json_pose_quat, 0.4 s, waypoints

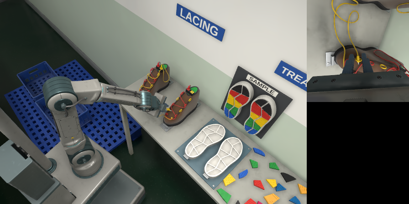R 484 -187 96, 59 -14 -80, 81 10 58, 20. Camera -97 -545 1034, 49 36 -79, 59 -80 0
{"arm": {"position": [0.484, -0.187, 0.096], "rotation": [0.274, 0.653, 0.687, 0.162], "gripper": 0.020}}

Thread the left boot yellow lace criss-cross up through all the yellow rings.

{"arm": {"position": [0.483, -0.210, 0.100], "rotation": [0.286, 0.748, 0.580, 0.150], "gripper": 0.016}}
